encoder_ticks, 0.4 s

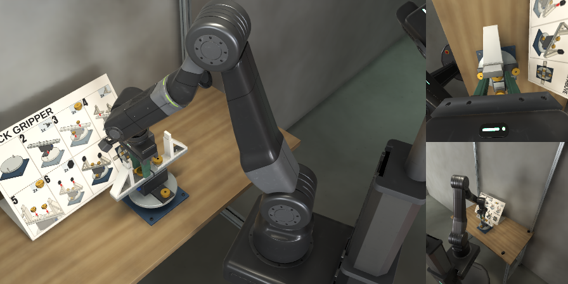R joints -10 30 102 0 47 121, 471 4 151, 0 0 -100, 93 -36 0, 35. Torso joints 498. Base. Camera -84 702 1131, 31 -63 -71, -90 -44 0
1936,2391,3213,2044,2587,3424,35,498,0,0,2048

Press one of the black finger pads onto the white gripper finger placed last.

1964,2294,3263,2047,2629,3314,42,498,0,0,2048
